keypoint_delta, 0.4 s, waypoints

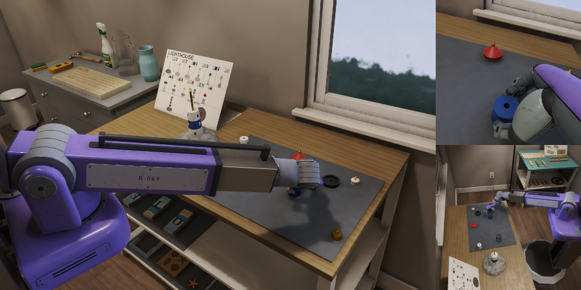R 187 733 857, -32 88 34, 73 0 69, 35, tips 15 21 122, 24 70 123, 7 72 123, -8 29 69, -16 30 60. Camera 1565, -5 54 84, 100 9 0

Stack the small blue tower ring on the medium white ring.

R472462529511499511489499490t501513497i499492499m500493498r500499496l500501498
